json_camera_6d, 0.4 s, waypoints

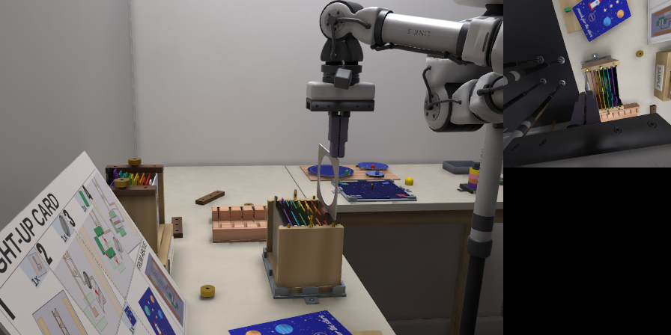R 154 -31 901, -1 97 23, -100 1 -9, 1. Base. Camera 454, 1 -97 -24
{"arm": {"position": [0.154, -0.031, 0.901], "rotation": [0.094, 0.235, -0.967, -0.995, 0.011, -0.094], "gripper": 0.001}, "base": [0.000, 0.000, 0.000]}

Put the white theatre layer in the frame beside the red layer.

{"arm": {"position": [0.153, 0.032, 0.916], "rotation": [0.086, 0.235, -0.968, -0.996, 0.009, -0.086], "gripper": 0.000}, "base": [0.000, 0.000, 0.000]}
